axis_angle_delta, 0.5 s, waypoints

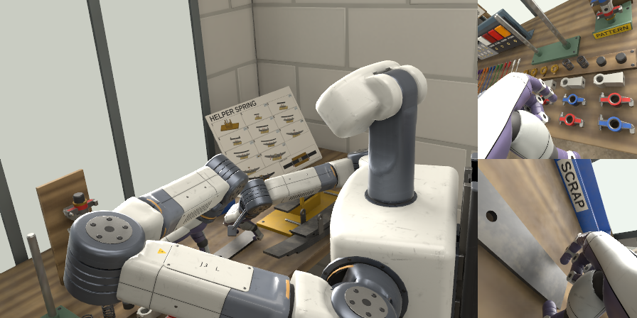R 494 -428 813, -13 -40 -91, 95 -31 0, 35, tips 15 12 112, 15 82 113, 6 43 74, -10 40 66, -21 39 59. L 451 -1 1001, -1 0 -100, -97 -25 1, 52, tips 15 -1 124, 15 -92 125, 6 -43 74, -10 -40 66, -21 -39 60. Base. Camera -39 787 1598, 37 -85 -38, -93 -37 -9

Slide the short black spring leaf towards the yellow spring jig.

right position: 0.0 0.0 -1.3; gripper: 3.6; thumb: 0.0 0.0 0.0; index: 0.0 0.0 0.0; middle: 0.0 0.0 0.0; ring: 0.0 0.0 0.1; little: 0.0 0.0 0.0
left gripper: 5.2; index: 0.0 0.0 0.0; middle: 0.0 0.0 0.0; ring: 0.0 0.0 0.0; little: 0.0 0.0 0.0
base: 0.0 0.0 0.0
